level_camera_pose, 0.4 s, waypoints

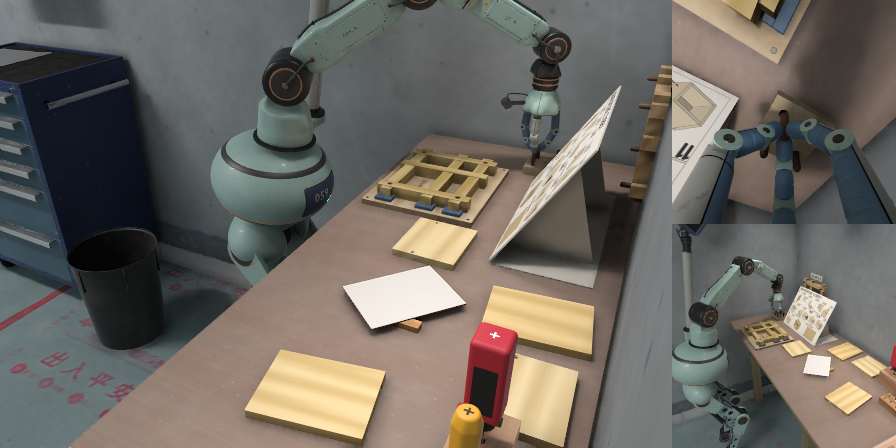R 501 545 1378, 0 100 0, 48 0 87, 6, tips 0 -10 146, 9 6 146, -10 6 147. Base. Camera 620, -1 48 87, 100 2 0
R625636595500600500548500587006t500500500i500500500m500500500 B500500500

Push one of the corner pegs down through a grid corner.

R618627593500600500548500587000t500511494i488493492m514492492
